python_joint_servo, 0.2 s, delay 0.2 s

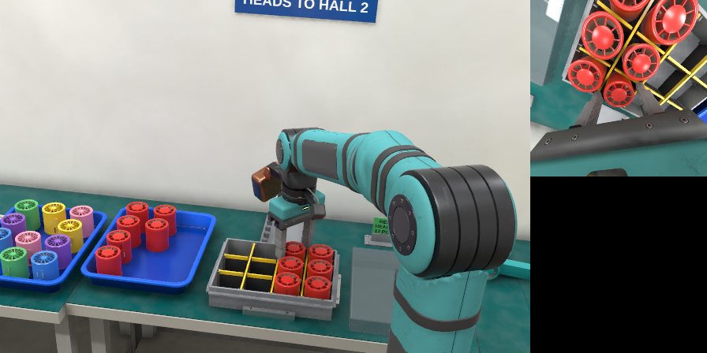R joints -4 -4 115 0 69 -23, 592 36 61, 1 0 -100, -44 90 0, 60. Camera -534 341 806, 87 -18 -45, -18 -98 4
arm.servo_j([-0.067, -0.077, 2.007, 0.003, 1.201, -0.394])
arm.gripper.move(0.060)

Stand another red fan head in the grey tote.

arm.servo_j([-0.075, -0.085, 1.970, 0.002, 1.245, -0.386])
